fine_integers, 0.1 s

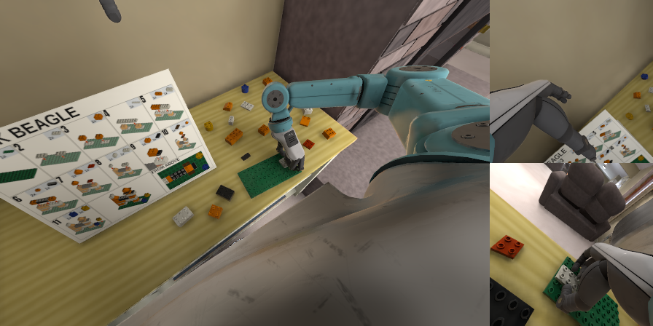R 325 -290 732, 0 1 -100, -100 3 0, 19, tips 17 22 106, 17 69 108, 7 43 74. L 542 -31 1128, 0 0 -100, -100 0 0, 96, tips 15 12 123, 21 -106 124, 4 -106 125. Base. Camera 178 -34 1217, 40 -25 -88, -53 -85 0
32496,-29027,73230,-21850,22533,80,1879,1703,2242,10631,1695,6913,10769,651,4329,7433,54210,-3052,112777,22215,-22208,7,9600,1520,1197,12310,2117,-10568,12423,410,-10622,12529,0,0,0

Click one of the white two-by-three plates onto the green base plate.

32460,-29020,72777,-21847,22526,62,1487,1700,2485,10630,1803,6418,10770,651,4330,7445,54215,-3050,112759,22214,-22208,5,9600,1520,1197,12310,2117,-10568,12423,410,-10622,12529,0,0,0
